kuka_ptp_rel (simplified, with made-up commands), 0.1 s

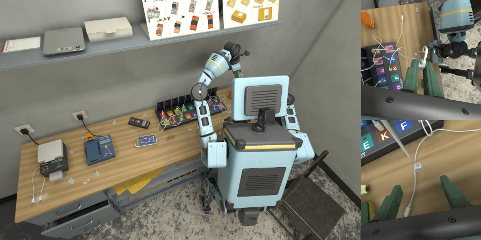R joints 129 17 -104 128 56 -81 109, 433 1 924, 56 15 -82, 17 -98 -7, 67. L joints 158 18 -85 61 135 -102 -33, 482 53 1317, -2 -42 -91, -100 4 1, 10. Torso joints 388. Base. Camera -433 529 2036, 61 -9 -78, -7 -100 6

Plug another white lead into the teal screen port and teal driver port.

R: PTP_REL {A1 -0.37, A2 -0.04, A3 -0.32, A4 -0.59, A5 -0.50, A6 0.51, A7 -0.50}
R: GRIP(62.1)
L: GRIP(0.0)
